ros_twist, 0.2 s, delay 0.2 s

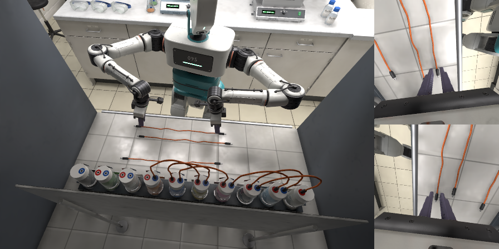R 430 -182 52, 4 -17 -98, 97 22 0, 21. L 338 210 51, -4 18 -98, -98 -22 0, 21. Base. Camera 903 232 907, -52 -18 -83, -33 94 1

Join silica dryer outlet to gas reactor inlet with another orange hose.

right_twist: {linear: {x: 0.009, y: -0.035, z: -0.064}, angular: {x: 0.00, y: 0.00, z: 0.00}}
right_gripper: {position: 0.021}
left_twist: {linear: {x: -0.006, y: 0.033, z: -0.064}, angular: {x: 0.00, y: 0.00, z: 0.02}}
left_gripper: {position: 0.021}
cmd_vel: {linear: {x: 0.000, y: 0.000}, angular: {z: 0.00}}
